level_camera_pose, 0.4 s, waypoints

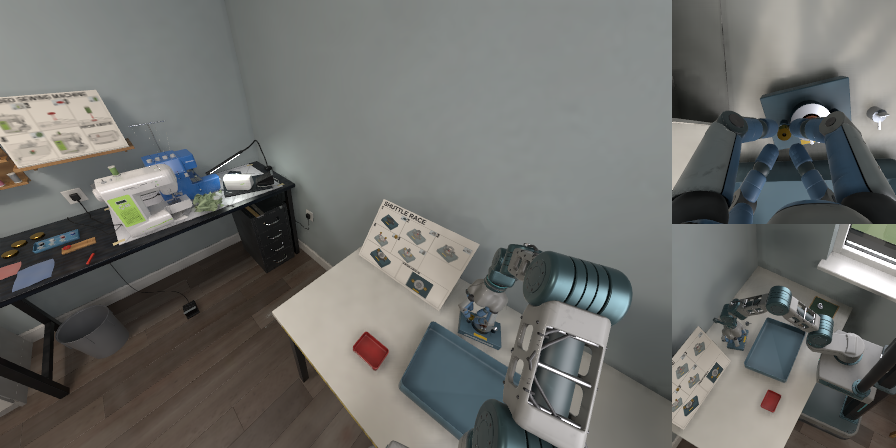R 486 734 422, 0 100 0, 6 0 -100, 26, tips 0 -23 157, 23 0 157, 0 22 158, -23 0 157. Base. Camera 1566, 0 62 78, 100 0 0
R621684355500600500506500400026t500500500i500500500m500500500r500500500 B500500500

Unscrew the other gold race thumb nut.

R621687355500600500506500400027i501500500r499500499
